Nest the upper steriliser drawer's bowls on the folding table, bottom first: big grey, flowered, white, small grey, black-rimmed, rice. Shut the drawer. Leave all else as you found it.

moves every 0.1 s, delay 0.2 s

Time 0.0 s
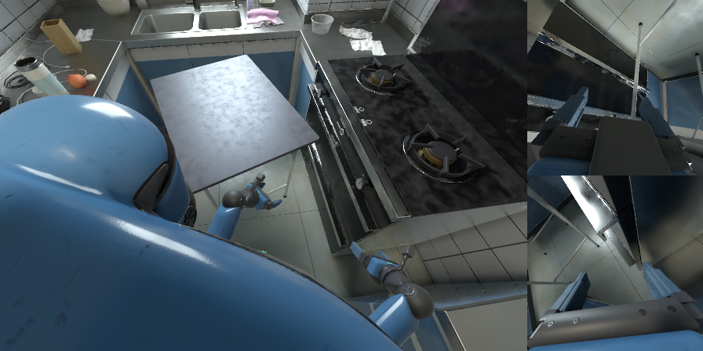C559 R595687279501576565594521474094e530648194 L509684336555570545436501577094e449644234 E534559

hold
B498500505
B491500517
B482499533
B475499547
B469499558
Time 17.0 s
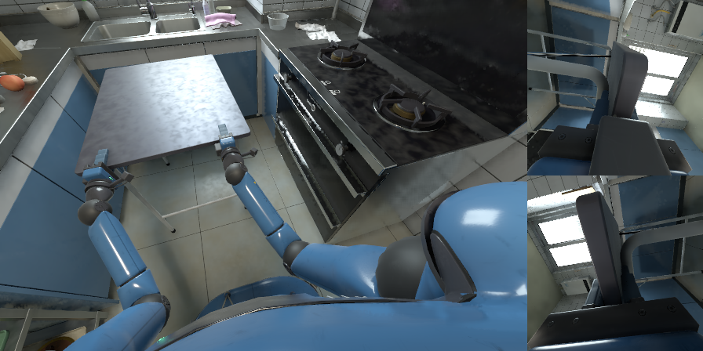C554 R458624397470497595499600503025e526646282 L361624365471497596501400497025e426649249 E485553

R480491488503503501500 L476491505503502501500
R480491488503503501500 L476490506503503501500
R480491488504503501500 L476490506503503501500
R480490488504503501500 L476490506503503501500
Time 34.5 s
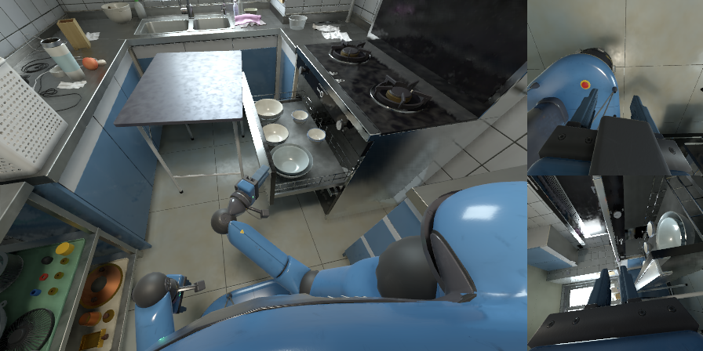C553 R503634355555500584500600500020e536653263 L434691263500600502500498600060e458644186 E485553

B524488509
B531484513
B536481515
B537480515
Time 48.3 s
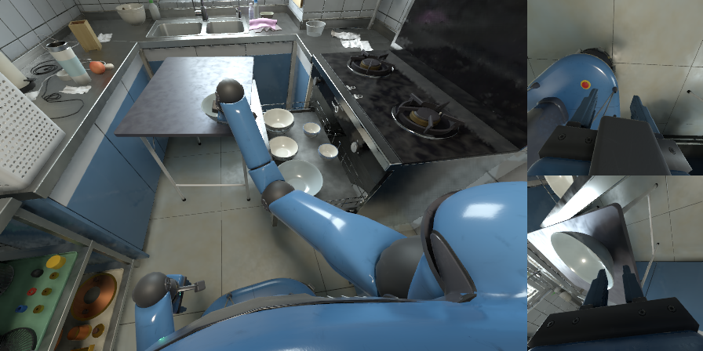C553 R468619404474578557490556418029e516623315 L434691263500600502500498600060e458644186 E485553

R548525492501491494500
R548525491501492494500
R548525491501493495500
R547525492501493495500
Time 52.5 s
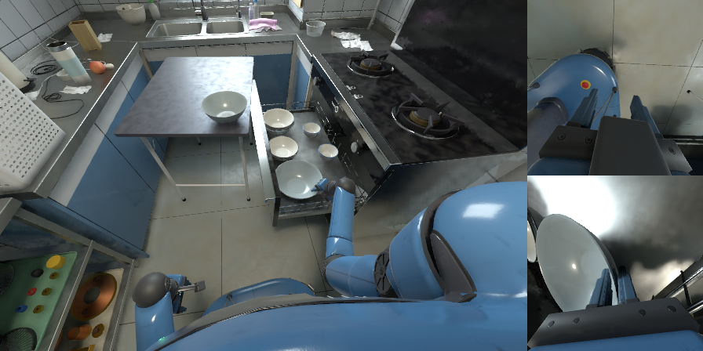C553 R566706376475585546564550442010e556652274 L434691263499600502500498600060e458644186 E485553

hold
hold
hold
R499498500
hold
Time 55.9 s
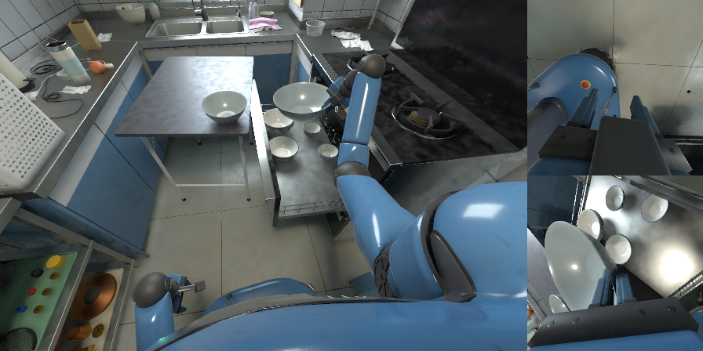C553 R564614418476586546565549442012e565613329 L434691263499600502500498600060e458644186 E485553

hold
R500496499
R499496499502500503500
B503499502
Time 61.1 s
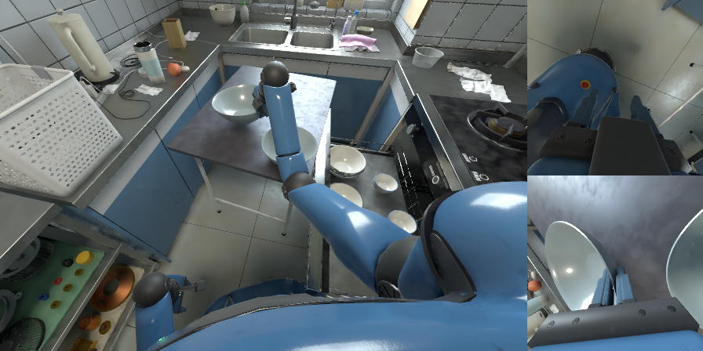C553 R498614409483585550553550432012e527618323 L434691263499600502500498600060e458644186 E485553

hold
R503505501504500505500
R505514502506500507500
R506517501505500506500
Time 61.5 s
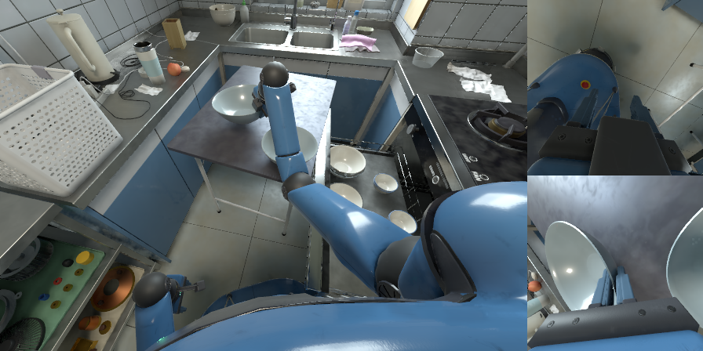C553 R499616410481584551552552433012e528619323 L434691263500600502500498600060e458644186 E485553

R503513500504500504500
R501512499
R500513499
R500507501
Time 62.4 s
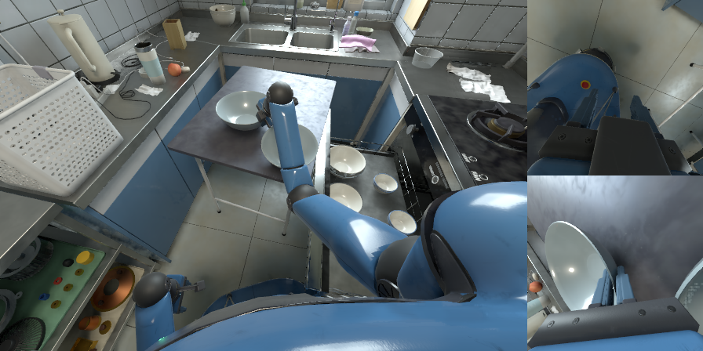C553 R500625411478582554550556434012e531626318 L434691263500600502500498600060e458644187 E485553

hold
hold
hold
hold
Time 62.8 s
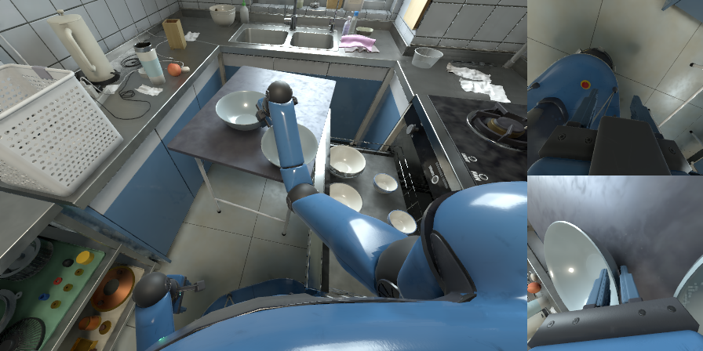C553 R500625411479582553550556434032e531625319 L434691263499600502500498600060e458644187 E485553

hold
hold
R505492493
R509478486499500500500
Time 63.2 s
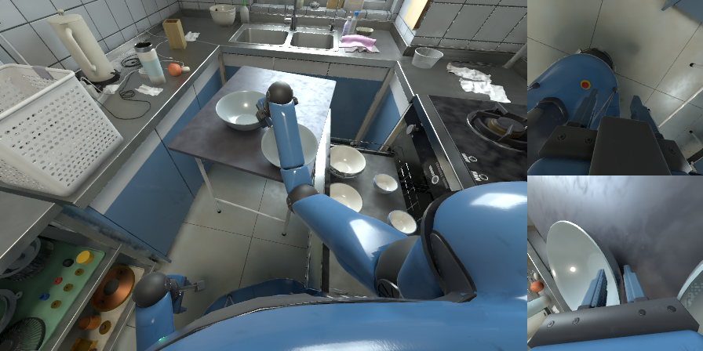C553 R500624411478581554550557435032e531625319 L434691263499600502500498600060e458644187 E485553

R514466480
R520462479500500500500
R534472491504502498500
R547486505508503497500
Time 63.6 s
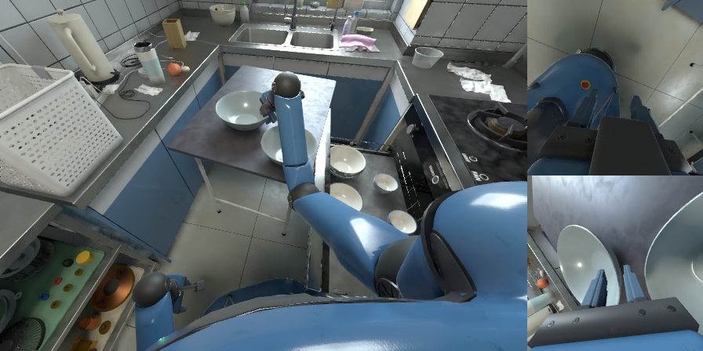C553 R506611403478581554550557435032e532624320 L434691263499600502500498600060e458644186 E485553

R554497514509503496500
R556501517509503495497
R557502516510504494500
R556500513510505494496
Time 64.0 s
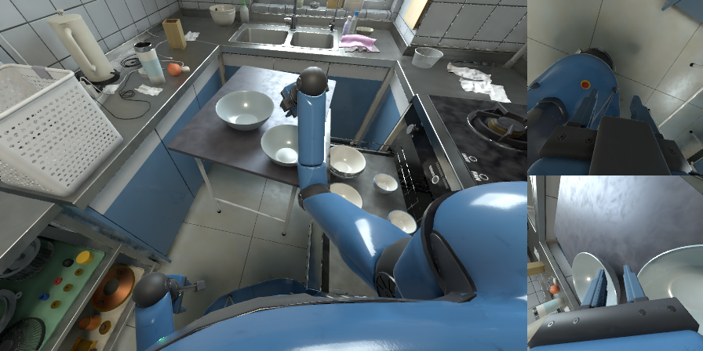C553 R528608408485574565550562440032e542626320 L434691263499600502500498600060e458644186 E485553

R557500509510505493500
R558500507510505492500
R558502505508505492500
R557505503506505492500
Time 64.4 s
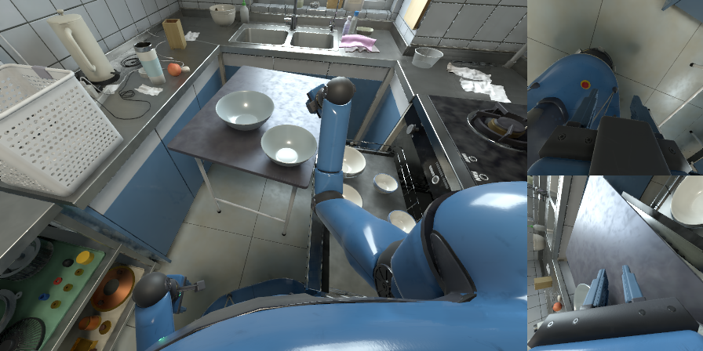C553 R554608412498564576553566446028e553631315 L434691263499600502500498600060e458644186 E485553

R553517502503505493500
R548527503499504494496
R546533502497504495500
R545535499496504495500
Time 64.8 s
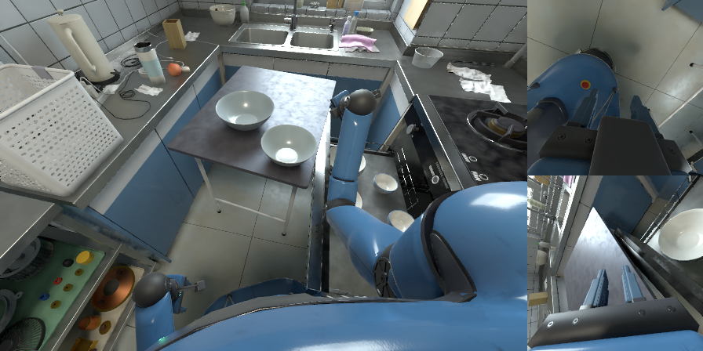C553 R577615414509561579556562445024e561634311 L434691263499600502500498600060e458644186 E485553

R543537496496504495500
R543537494496504495500
R543536492495503496500
R542537490495503496500
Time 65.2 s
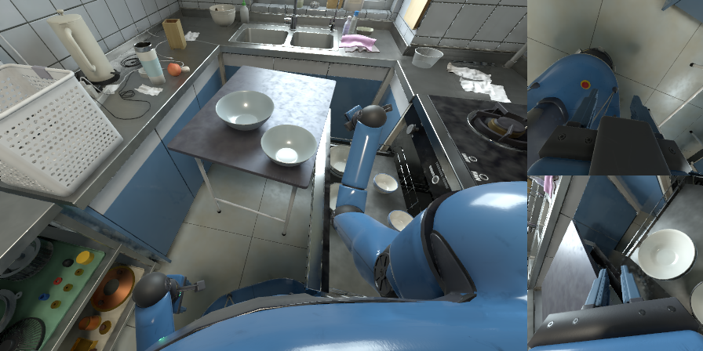C553 R597631413518565574557554439024e566637305 L434691263499600502500498600060e458644186 E485553

R541537487495504496500
R540537484495504496500
R538538482495503496500
R537539481496503496500
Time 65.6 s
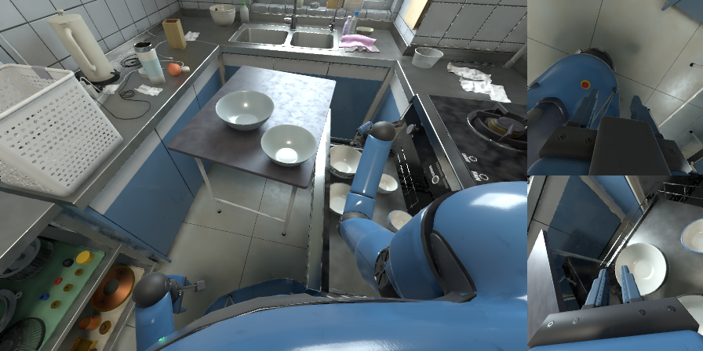C553 R615648407525569568557546432024e570639300 L434691263499600502500498600060e458644186 E485553

R533541481496503497500
R527544484496502498500
R516546490
R507547495499501499500
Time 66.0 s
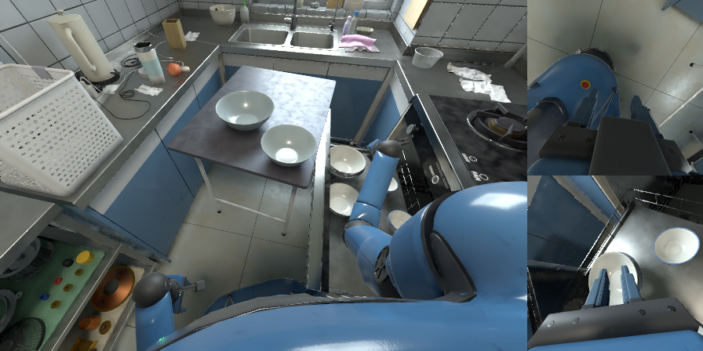C553 R630666399531572562556539427024e573641295 L434691263499600502500498600060e458644186 E485553

R501540498
R498528499
R498515499
hold
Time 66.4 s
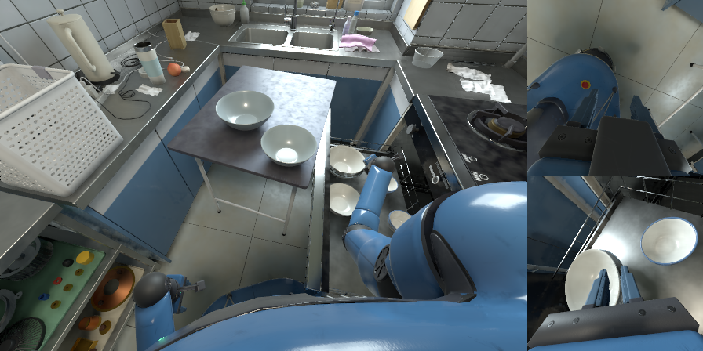C553 R631684398532572561556538426024e572643293 L434691263499600502500498600060e458644186 E485553

hold
hold
R494508504
R489516508
R492516508
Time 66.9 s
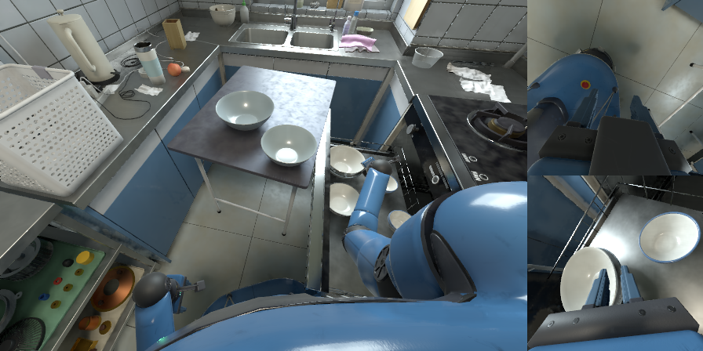C553 R631685398532572561556538426024e572643293 L434691263499600502500498600060e458644186 E485553

R498511506
R500507506
R499505506
R498504506
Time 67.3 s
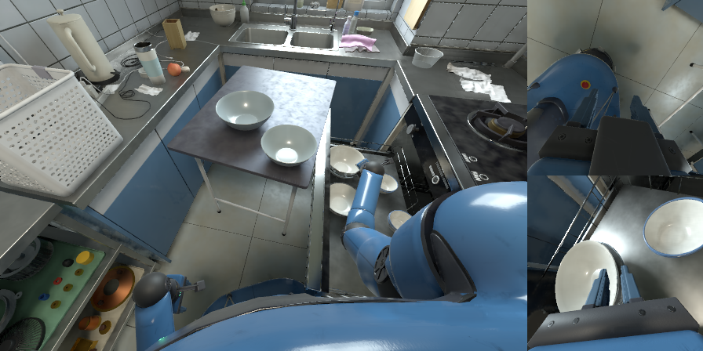C553 R628692402532572561556538426024e572641296 L434691263499600502500498600060e458644186 E485553

R497504506
R498505506
R499506507
R499509507
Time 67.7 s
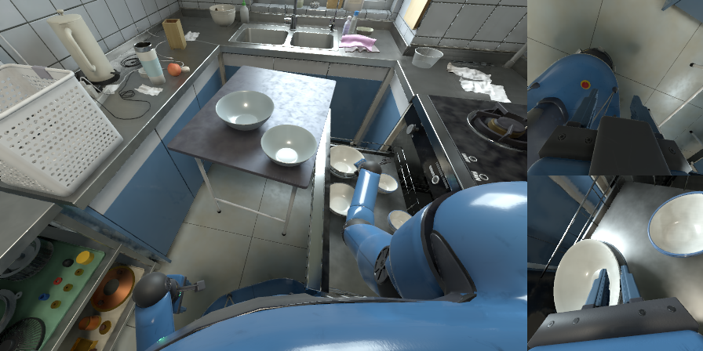C553 R627694404532572561556538426024e572640298 L434691263499600502500498600060e458644186 E485553

R500511506500499500488
R501509502
R502505498
R502501498
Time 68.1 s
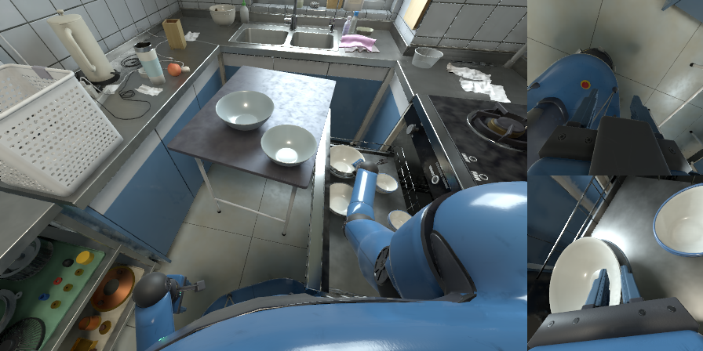C553 R627698407532572561557538427024e573638301 L434691263499600502500498600060e458644186 E485553

hold
hold
R500500500500500500488
hold
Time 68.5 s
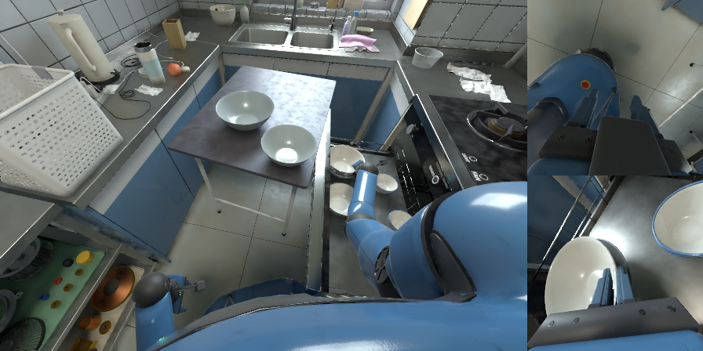C553 R628699406531572562557538427012e574638301 L434691263499600502500498600060e458644186 E485553

hold
hold
R502486499501500500500
R503471499
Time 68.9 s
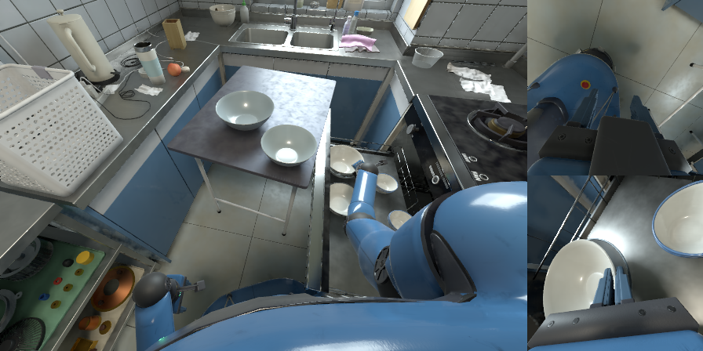C553 R628699406532572561556538427008e574638301 L434691263499600502500498600060e458644186 E485553

R505458501
R505452499
R505451499
R505452500503500500500
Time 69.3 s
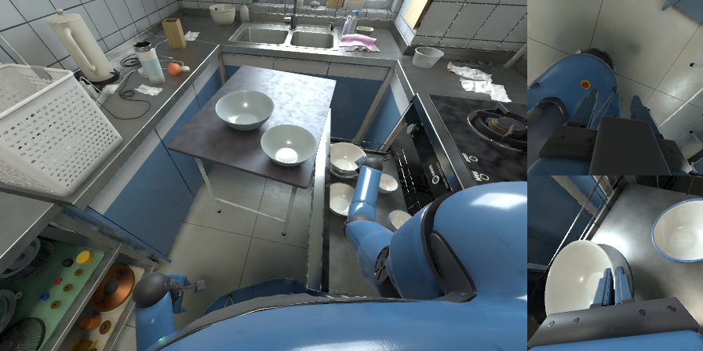C553 R629687405532573560557536426009e573639299 L434691263499600502500498600060e458644186 E485553

R505451502
R504448502503499501500
R503445503503497501500
R502444504502496500500
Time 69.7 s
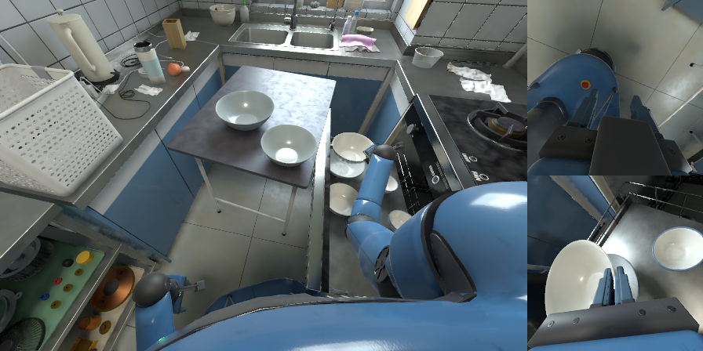C553 R631668405532573561558536427009e575638300 L434691263499600502500498600060e458644186 E485553

R501443505502497500500
R499443505503496501500
R495443506503496501500
R490443507502496501500
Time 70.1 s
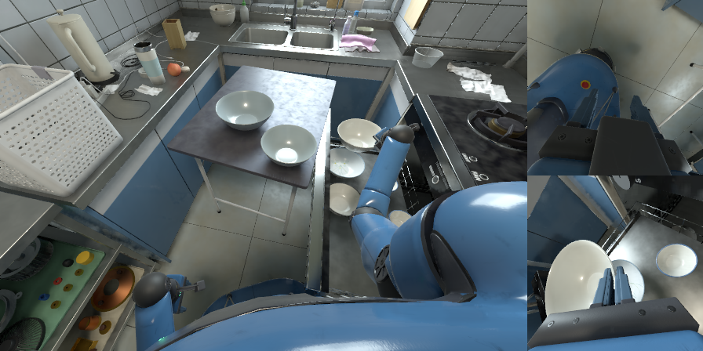C553 R632645406528573563562536430009e579632306 L434691263499600502500498600060e458644186 E485553

R483446509502496501500
R478449510503496501500
R472453511503496501500
R467457512502495501500
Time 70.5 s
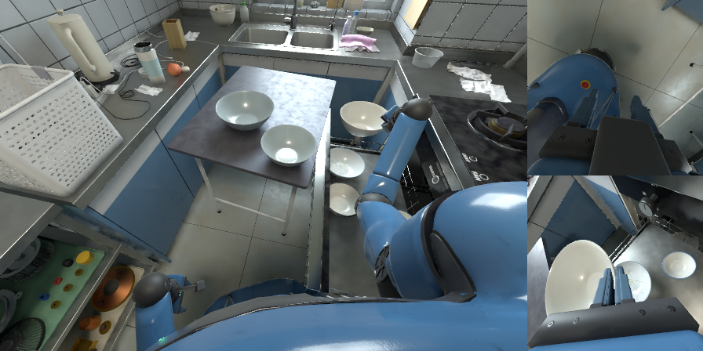C553 R626623409523573565567536435009e581624314 L434691263499600502500498600060e458644186 E485553

R460466514502495501500
R455477515502495502500
R451490516501495502500
R451498517501496501500
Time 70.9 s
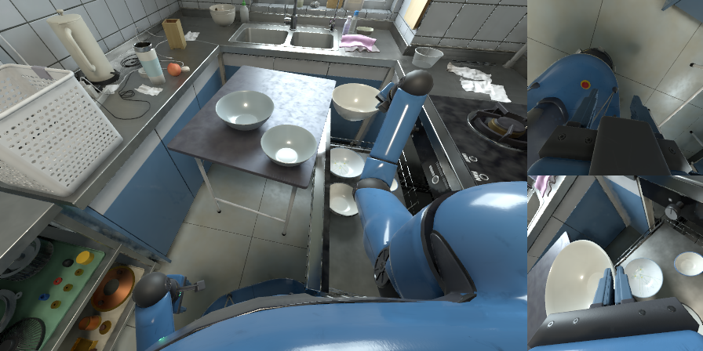C553 R611608415519572567571537440009e576618322 L434691263499600502500498600060e458644186 E485553

R450502517502496501500
R450504516502495502500
R451504515501495502500
R454503515501495501500
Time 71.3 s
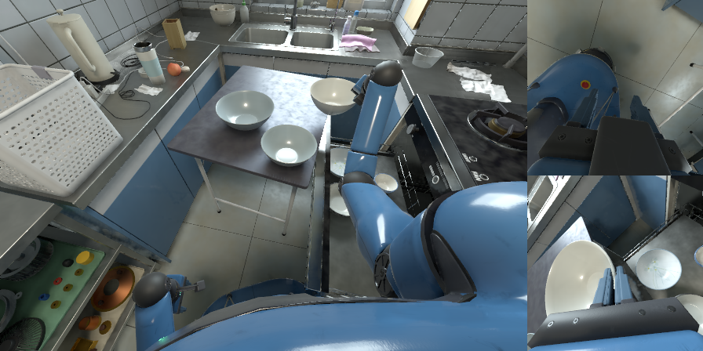C553 R589608423515572568575537445009e565618325 L434691263499600502500498600060e458644186 E485553

R463502512502496502500
R474501508502497502500
R487499503
R496497500
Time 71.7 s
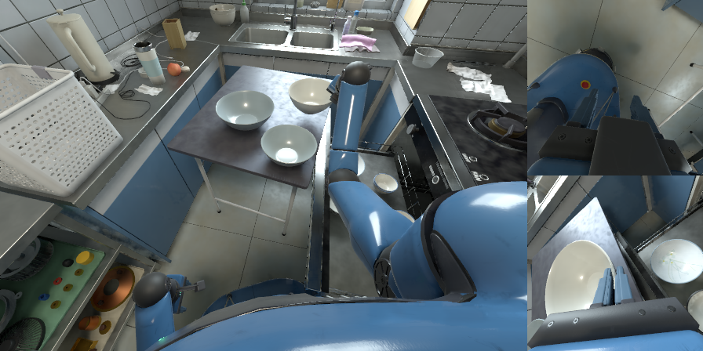C553 R571610429510572569578537450009e558618327 L434691263499600502500498600060e458644186 E485553

hold
R500497499
R500499499501500503500
R500506501500500504500
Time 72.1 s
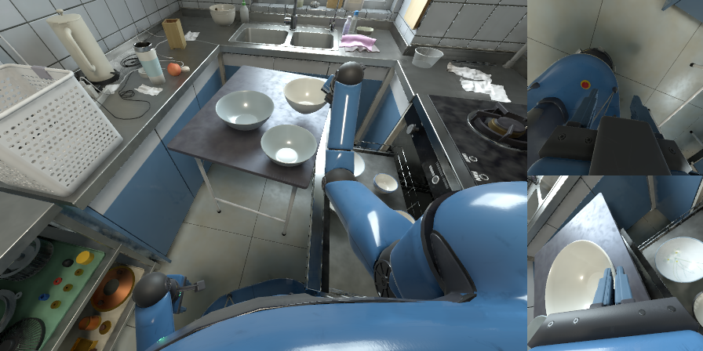C553 R569611430510572569579537451009e557618327 L434691263499600502500498600060e458644186 E485553

R501514502499500504500
R501517502
R500515501501500503500
R500512499
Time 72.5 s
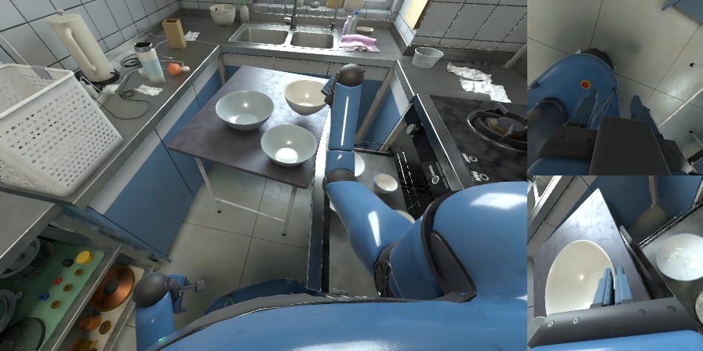C553 R570616431507574567578538450009e558619326 L434691263499600502500498600060e458644186 E485553

R500510498
R499505499
hold
hold
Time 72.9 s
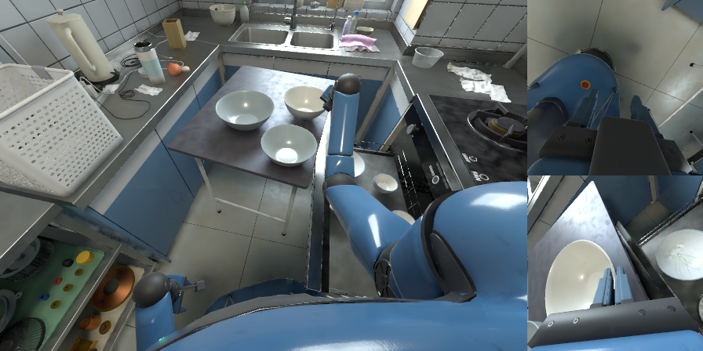C553 R570622431507574567577539450009e558621324 L434691263499600502500498600060e458644186 E485553

hold
R500500500500500500520
hold
hold
hold
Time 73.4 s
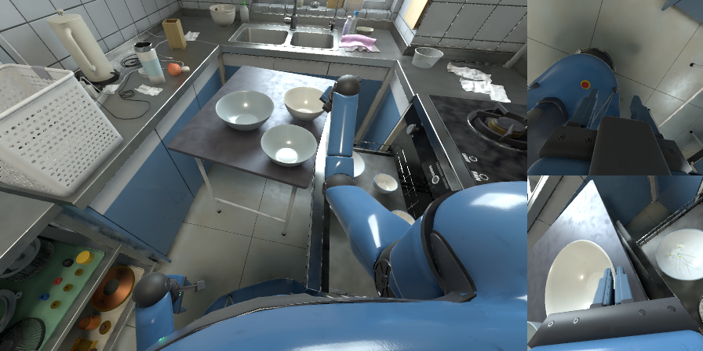C553 R570622431507574567578538450011e558621325 L434691263499600502500498600060e458644186 E485553

hold
hold
hold
hold
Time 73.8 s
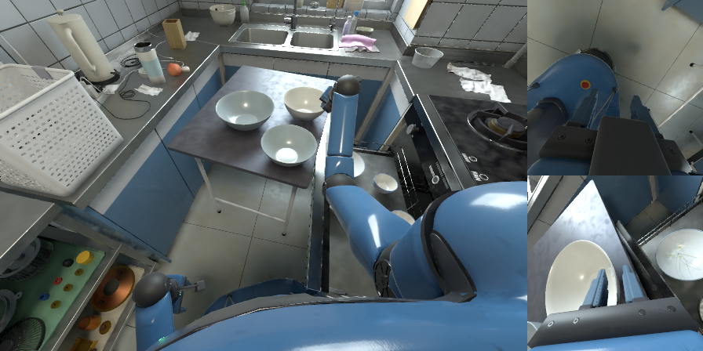C553 R570622431507573568577539450029e558621324 L434691263499600502500498600060e458644186 E485553

hold
hold
R500501499
hold
R500500500
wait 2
R502488494
R504475487
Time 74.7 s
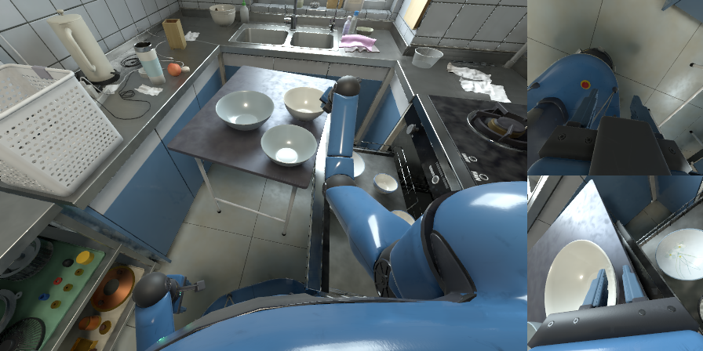C553 R570622431507573568577539450029e558621324 L434691263499600502500498600060e458644186 E485553

R506470484
R509474482500501500500
R517492480500502501500
R526513479500504502500
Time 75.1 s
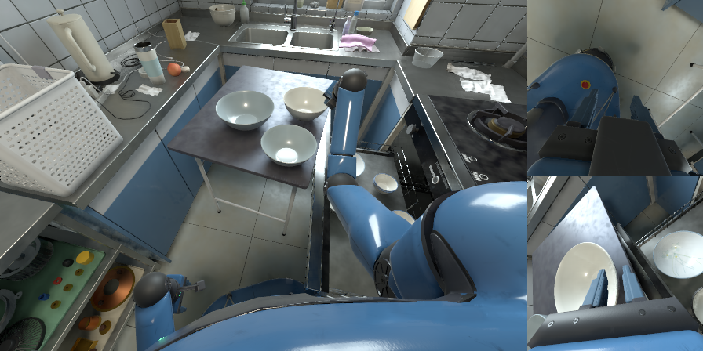C553 R572611425507573568577539449029e560620325 L434691263499600502500498600060e458644186 E485553

R532529479500505502500
R534536480500505502500
R533539480500505502500
R533539480500505502500
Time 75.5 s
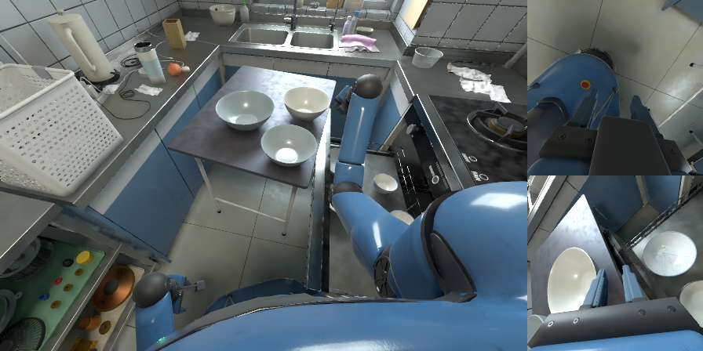C553 R583619416509573567573541445029e565629316 L434691263499600502500498600060e458644186 E485553

R533539480500505502500
R533538480500505502500
R534538480501505501500
R533539480501505501500
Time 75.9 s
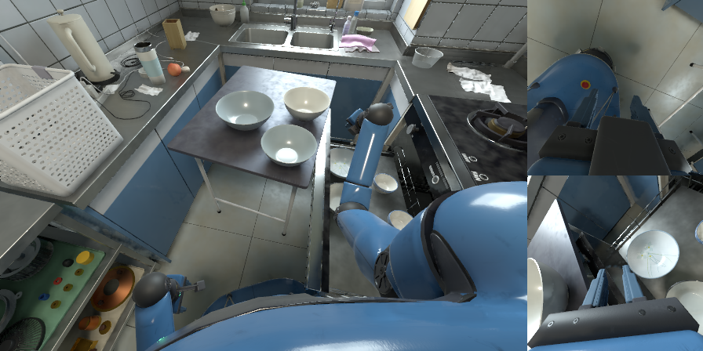C553 R598637408512574567567544440029e568637304 L434691263499600502500498600060e458644186 E485553

R533539479500505502500
R533538480500505502500
R533538480500505502500
R533539480500505502500
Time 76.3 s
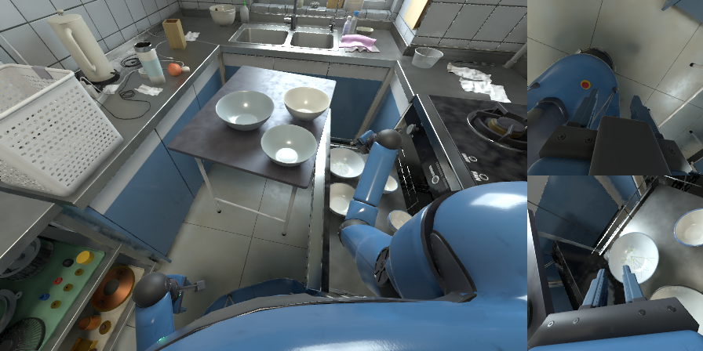C553 R613654399515574566561546436029e571643294 L434691263499600502500498600060e458644186 E485553

R531541484501505501500
R526543489501505501500
R517546500
R507545511
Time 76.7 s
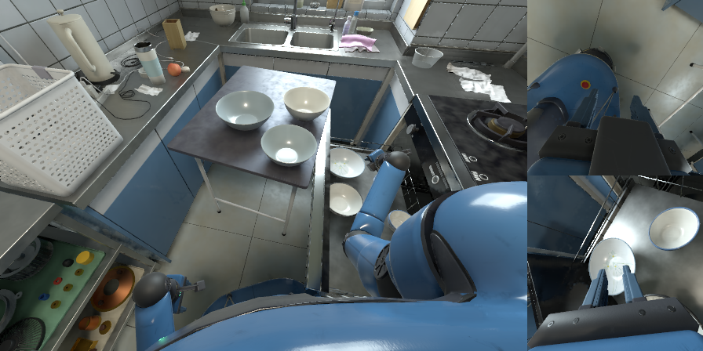C553 R627672391517573566555548432029e572645288 L434691263499600502500498600060e458644186 E485553

R501537514500501500500
R498526512
R498512507
hold
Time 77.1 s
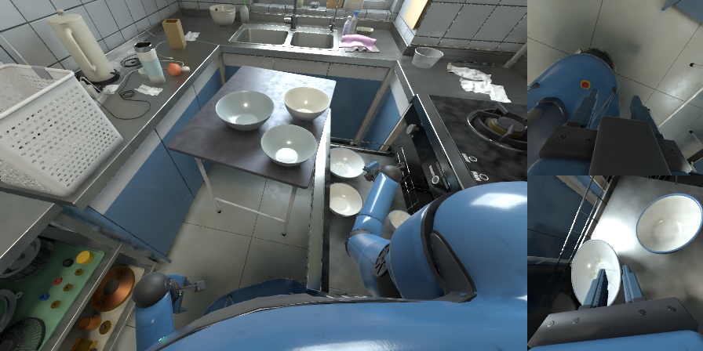C553 R630690395518574565553549430029e574643291 L434691263499600502500498600060e458644186 E485553

hold
hold
R500500501
R501506504
R503515510
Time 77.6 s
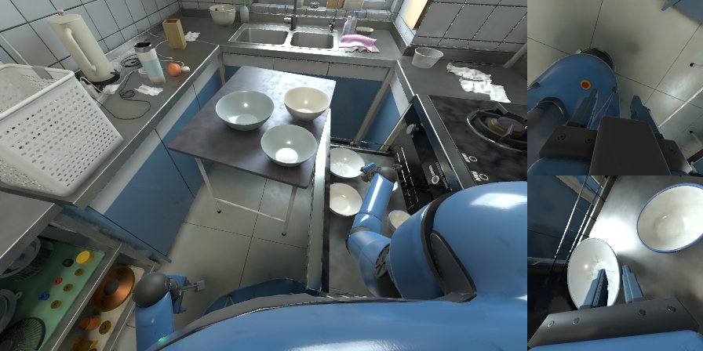C553 R629692396518574565553548430029e574643291 L434691263499600502500498600060e458644186 E485553

R503522515
R501523516
R499522514
R499519513500499499500
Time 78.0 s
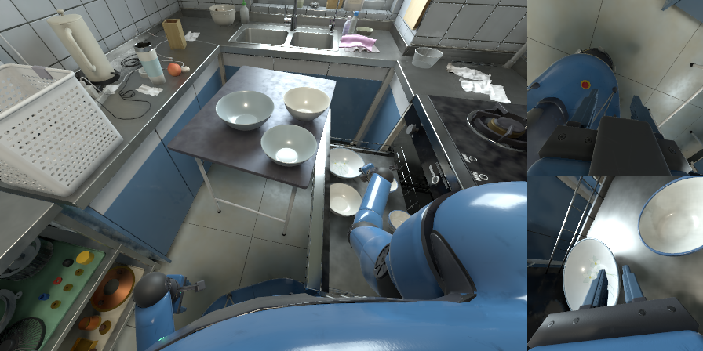C553 R630699401518574565553548430029e578638298 L434691263499600502500498600060e458644186 E485553

R499514509
R499506504500500500500
hold
hold
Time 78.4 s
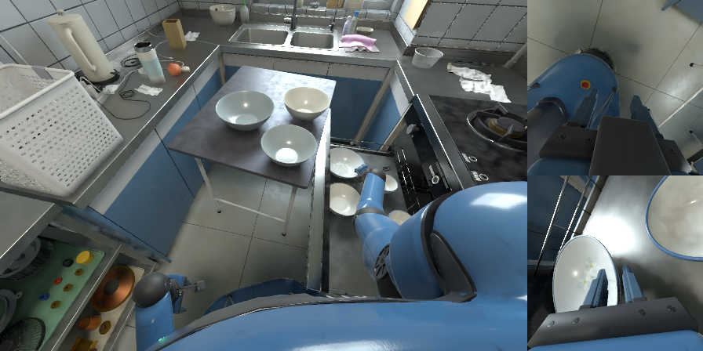C553 R630707406518573565554548431029e580633304 L434691263499600502500498600060e458644186 E485553

R500499499500500500471
hold
R500500500
hold
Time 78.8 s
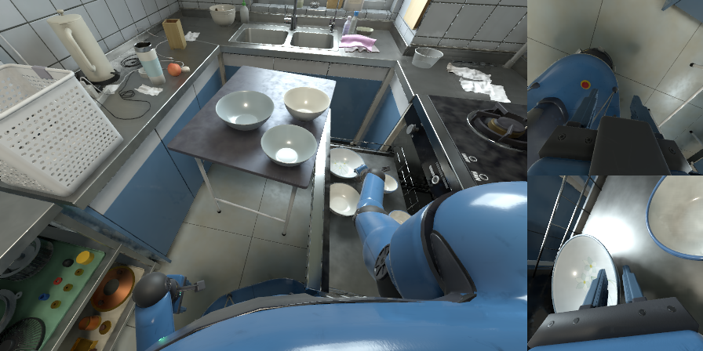C553 R630706406518573565554548431029e580633304 L434691263499600502500498600060e458644186 E485553

hold
hold
hold
hold
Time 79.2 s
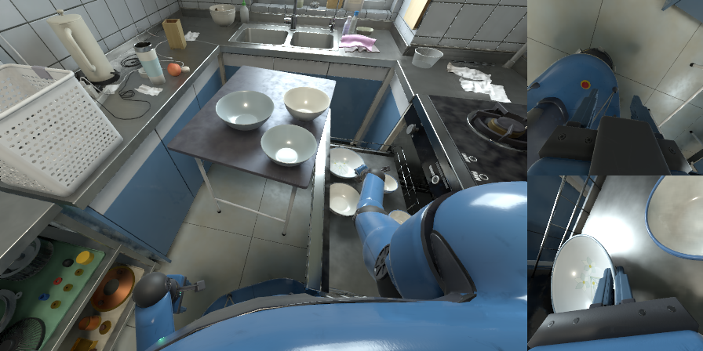C553 R630707406518574565554548431009e580633304 L434691263499600502500498600060e458644186 E485553

hold
hold
R499498500
hold
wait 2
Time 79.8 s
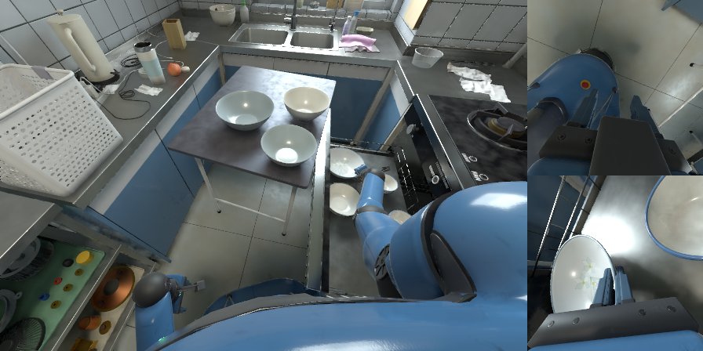C553 R630707405519574565554548430009e580633304 L434691263499600502500498600060e458644186 E485553

R501484500
R503468499
R505458498
R505454500
